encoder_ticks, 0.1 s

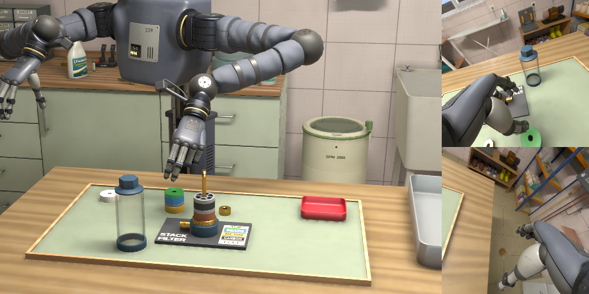R joints 81 15 -71 92 -134 94 -112, 593 7 241, 0 0 -100, 100 0 0, 96, tips 15 -12 123, 21 106 124, 4 106 125, -13 107 122, -28 104 102. L joints 91 89 -107 120 40 -51 96, 500 421 138, 25 -23 -94, -79 -61 -6, 62, tips 15 -8 124, 24 -85 125, 7 -85 125, -10 -40 64, -21 -39 59. Torso joints 746. Base. Camera 1605 1353 693, -77 -55 -33, -58 81 0
2971,2215,1235,3094,523,3120,775,96,15,-12,123,21,106,124,4,106,125,-13,107,122,-28,104,102,3080,3059,828,3410,2501,1473,3139,62,15,-8,124,24,-85,125,7,-85,125,-10,-40,64,-21,-39,59,746,0,0,2048

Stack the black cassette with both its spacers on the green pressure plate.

2971,2215,1235,3095,524,3120,775,96,15,-12,123,21,106,124,4,106,125,-13,107,122,-28,104,102,3116,3035,878,3337,2618,1444,3049,63,15,-8,124,24,-84,125,7,-85,125,-10,-40,66,-21,-39,59,746,0,0,2048
